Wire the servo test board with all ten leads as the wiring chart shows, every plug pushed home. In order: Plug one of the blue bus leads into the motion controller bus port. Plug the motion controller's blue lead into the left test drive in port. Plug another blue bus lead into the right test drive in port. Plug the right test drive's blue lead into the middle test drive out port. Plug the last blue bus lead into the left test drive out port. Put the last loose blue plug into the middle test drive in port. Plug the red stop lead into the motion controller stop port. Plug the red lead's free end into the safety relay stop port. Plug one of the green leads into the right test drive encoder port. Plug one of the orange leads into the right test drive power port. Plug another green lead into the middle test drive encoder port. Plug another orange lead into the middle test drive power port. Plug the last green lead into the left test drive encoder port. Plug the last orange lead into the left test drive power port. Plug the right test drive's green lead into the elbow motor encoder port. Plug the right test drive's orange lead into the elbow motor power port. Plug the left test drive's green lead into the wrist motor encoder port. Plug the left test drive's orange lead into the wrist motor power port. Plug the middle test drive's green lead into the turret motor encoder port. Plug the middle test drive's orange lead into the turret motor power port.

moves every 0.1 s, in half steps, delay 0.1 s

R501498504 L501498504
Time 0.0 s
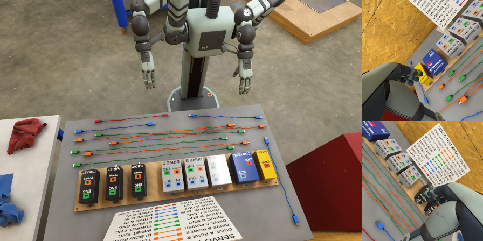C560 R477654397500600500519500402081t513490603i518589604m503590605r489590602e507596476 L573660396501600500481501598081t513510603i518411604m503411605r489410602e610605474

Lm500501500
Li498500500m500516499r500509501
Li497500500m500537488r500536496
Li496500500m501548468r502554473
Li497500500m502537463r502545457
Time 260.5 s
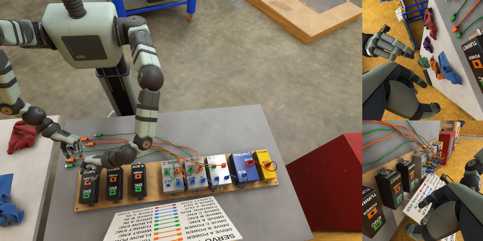C560 R403683316507573432599502512021t512516604i512562605m505536562r492534555e370585370 L418684297449557435582508443020t512483605i512438605m505464562r492466555e481625369

B500491500
hold
hold
hold
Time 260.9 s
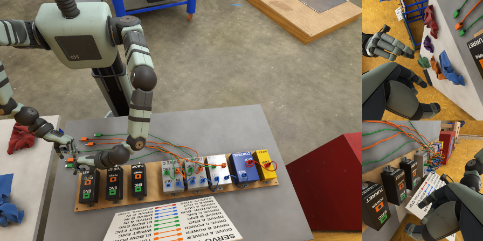C560 R398683316507573432599502512021t512516604i512562605m505536562r492534555e366585370 L413684296449557435582509443020t512483605i512438605m505464562r492466555e476625369

hold
hold
R488482502501498497500 L490502508510488498500t500499500i500501500
R482464503500496496500 L483506513523474500500t500498500
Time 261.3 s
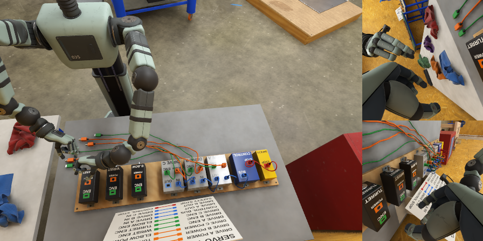C560 R399683316507573432599502512021t512516604i512562605m505536562r492534555e366585370 L414684296449557435582509443020t512483605i512438605m505464562r492466555e476625369

R472448506501496491500 L477508517533462498500t501494499i501506499m500500499r500500499
R467436508502494489500 L472510522542456497500t500498500i500501500m499500500r500500501
R462426506502492489500 L470512522546452497500t500498500i500502500
R461424504502492489500 L470514522546450497500t500501500i500499500m500500501r500500501
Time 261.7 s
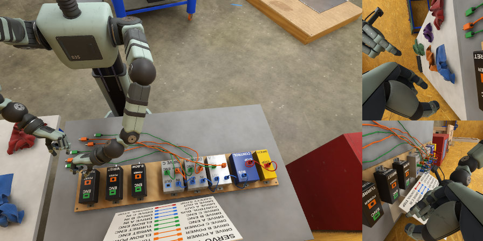C560 R394673317513573433599497516021t512516604i512562605m505536562r492534555e358579373 L410687300466572440593518468014t513479604i513442605m505464562r492466555e475616369

R463426504502492489500 L471516520546448497500
R467432504503492490500 L473516519546450497500
R474444504502494493500 L473518519545450500500
R480458503502496493500 L474520521545450504500
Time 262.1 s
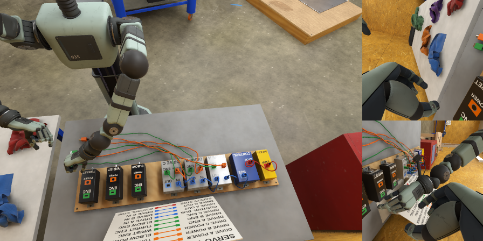C560 R386657318523572435597489521021t512516604i512562605m505536562r492534555e348573380 L405691304487590459597519511015t513480604i513441605m505464563r492466556e469609370

R490476502 L474524521544450509500e482516492
L474528521542450514500
L476532522539450519500
L475536525537448524500
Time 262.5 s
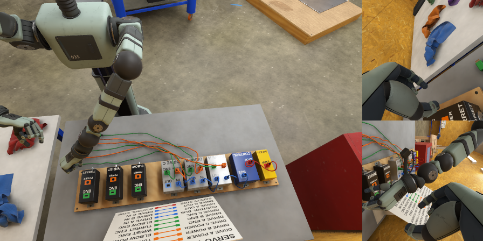C560 R383652318526572436596485523021t512516604i512562605m505536562r492534555e344571382 L399697309491599486585515551016t513480604i513441605m505464563r492466556e465610369

R501498504 L476538526533448530500
L478540526528450534500
L478544528527450537500
L478546528525450538500
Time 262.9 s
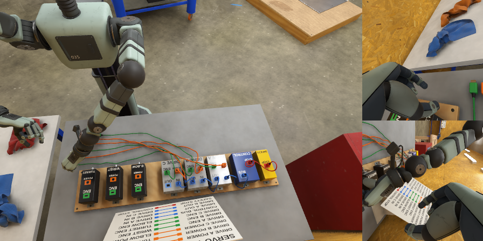C560 R384652318526572436596485523021t512516604i512562605m505536562r492534555e344571382 L393705315472596505556512582016t513480604i513441605m505464563r492466556e467620367

L478546528523448538500
L478546528523448538500
L482552526519452538500
L487556522514456535500e508594516
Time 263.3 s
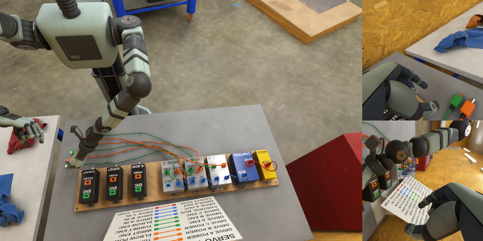C560 R384652318526572436596485523021t512516604i512562605m505536562r492534555e344571382 L387715320444583505518506598016t513480604i513441605m505464563r492466556e471634367

L494554513507464529500
L501548508502472523500
L501528504499484513500
hold
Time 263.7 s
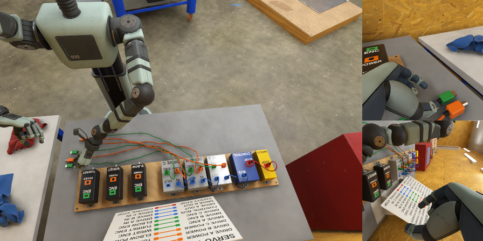C560 R384652318526572436596485523021t512516604i512562605m505536562r492534555e344571382 L385726322427568493490500600016t513480604i513441605m505464563r492466556e472652371

L499500503
hold
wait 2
R503498503 L501498502
hold
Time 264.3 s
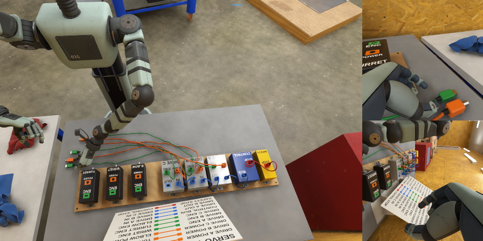C560 R384652318526572436596485523021t512516604i512562605m505536562r492534555e344571382 L385727322426567491488500599016t513480604i513441605m505464563r492466556e471654371

R503498503
hold
hold
hold
L493512498500498500500
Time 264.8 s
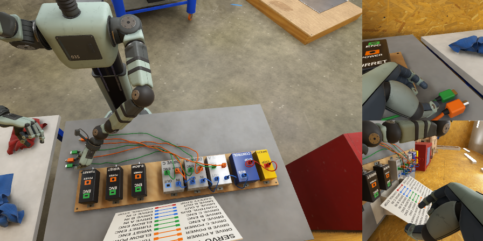C560 R384652318526572436596485523021t512516604i512562605m505536562r492534555e344571382 L385727322426567491488500599016t513480604i513441605m505464563r492466556e471654371

L488526496
L489530498
L494524500
L497514503
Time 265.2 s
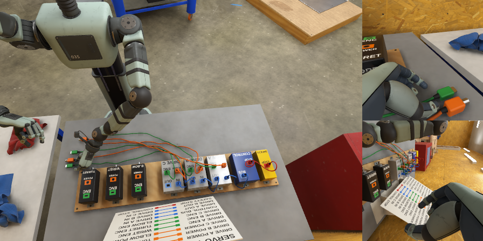C560 R384652318526572436596485523021t512516604i512562605m505536562r492534555e344571382 L383732322426567490487500599016t513480604i513441605m505464563r492466556e468657372

hold
hold
hold
L501498502t499500500
L499496503t499495499i500504499m500500499r500500499
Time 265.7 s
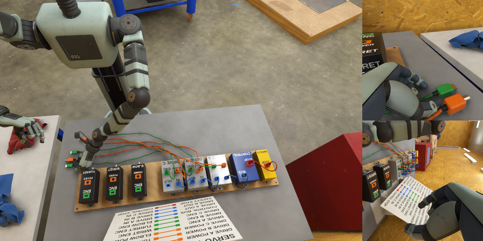C560 R384652318526572436596485523021t512516604i512562605m505536562r492534555e344571382 L383733322426567490487500599015t513480604i513441605m505464563r492466556e466658372

L487496501t500491498i501508498m500500497r500500497
L476496499t501489498i501509498
L471496498t500504501i499497501m500500501r500500501
L473498497m500500502
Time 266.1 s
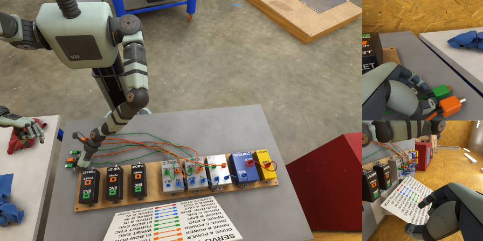C560 R384652318526572436596485523021t512516604i512562605m505536562r492534555e344571382 L380733321426567490487500599005t513473603i514447603m505464560r492466553e464658372

L483498500
hold
hold
Lt500497500i500501500
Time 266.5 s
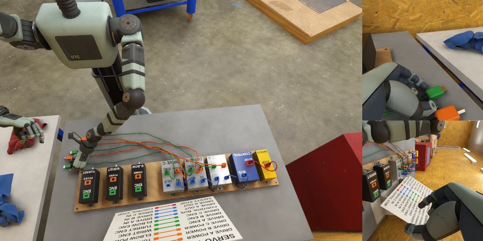C560 R384652318526572436596485523021t512516604i512562605m505536562r492534555e344571382 L376733321426567490487500599014t513479604i513441605m505464562r492466556e461659372

Lt500494500i500504500
L501498502
Lt500496500i500504500
Lt500496500i500504500
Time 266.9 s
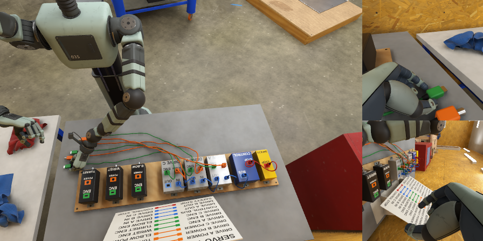C560 R384652318526572436596485523021t512516604i512562605m505536562r492534555e344571382 L376733321426567490487500599009t513475604i513444605m505464562r492466556e461659372

Lt500496500i500504500
Lt500499500i500501500
Lt500495498i501505498m500500499r500500499
Lt501491497i502509497m500500497r500500497
Lt501490497i502511497
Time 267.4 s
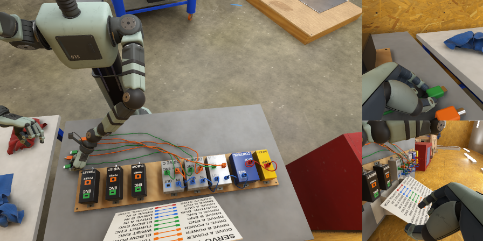C560 R384652318526572436596485523021t512516604i512562605m505536562r492534555e344571382 L376733321426567490487500599006t513473604i513446605m505464562r492466555e461659372

Lt501490497m500500497
Lt501490497m500500497r500500498
Lr500500498
Lm500500497r500500498
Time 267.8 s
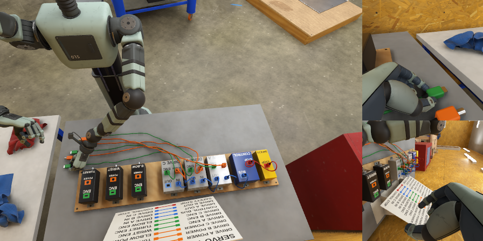C560 R384652318526572436596485523021t512516604i512562605m505536562r492534555e344571382 L376733321426567490487500599005t513473604i513447605m505464557r492466552e461659372

hold
Lm500500497r500500498
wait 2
R511506500 L512470504500504494500m500499499r500499498
R522514496 L528442506499510487500
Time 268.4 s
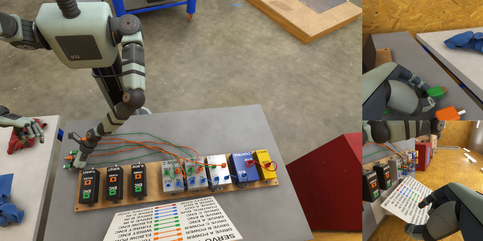C560 R384652318526572436596485523021t512516604i512562605m505536562r492534555e344571382 L376732321427567491487500599005t513473604i513447605m506464554r492466549e461659372

R531522490 L563436512497520480500e566424488
R536528488 L592444522493530471500e580416497
R544534487 L612448530491534465500t501491497i501509497m500499499r500499499
R548538486 L618454534491536465500
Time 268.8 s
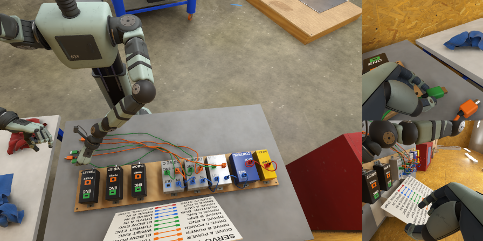C560 R391657315526572436596485523021t512516604i512562605m505536562r492534555e348574378 L391720324439579499504505600005t513473604i513447605m506463553r492465548e474644369

R552542484 L621458535491536465500
R553544482 L618458534490536463500
R555544481 L616458535490536463500e564422544
R556546479 L617458532490538463500
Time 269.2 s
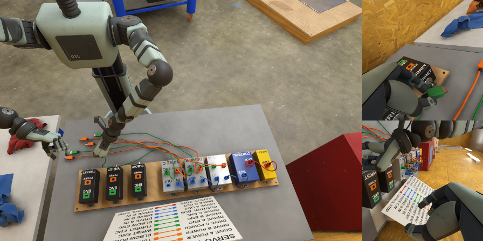C560 R402667310526572436596486523021t512516604i512562605m505536562r492534555e354581371 L417711331463593505531508595006t513473604i513447605m506462552r492464547e490624374

R559548480 L616460522485540461500
R559548480 L613460504480544458500
R555546481 L597468478473546459500
R552546480 L579472450466548462500
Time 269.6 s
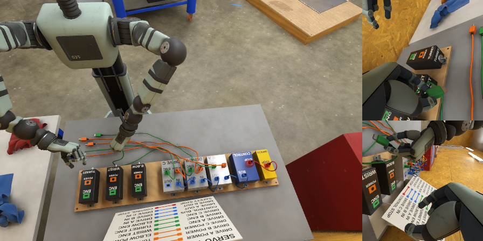C560 R415677305526572436596486523021t512516604i512562605m505536562r492534555e362591365 L443703333492600499560506580006t513473604i513447605m506462552r492464547e501609385

R548544480 L558480427461548466500
R547540482 L542486409458548469500e484512480
R542534486 L534492399456550470500e478526470
R534530489 L531492396456550470500e474534465
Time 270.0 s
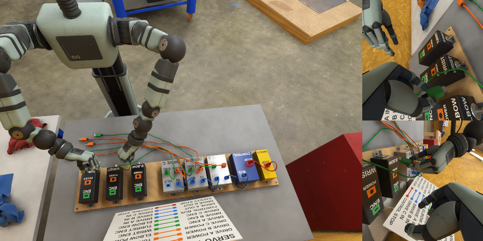C560 R425686301526572436596486523021t512516604i512562605m505536562r492534555e368601361 L455700315510595470585507552006t513473604i513447605m506462552r492464547e500606386

R529524491498500501500 L529498401457548472500e471544464
R521516492 L523508416459542477500
R510508498 L515528445466532485500
L506540472476522492500
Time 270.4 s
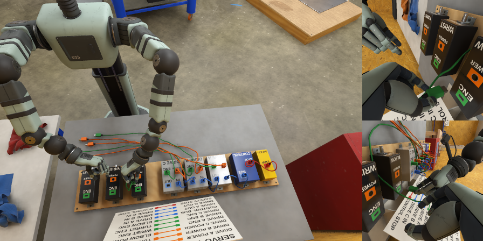C560 R431691298526572436596486523021t512516604i512562605m505536562r492534555e372608360 L461700293511579440598501519006t513473604i513447605m506462552r492464547e495615379

L502528493488512496500
L498508501
hold
hold
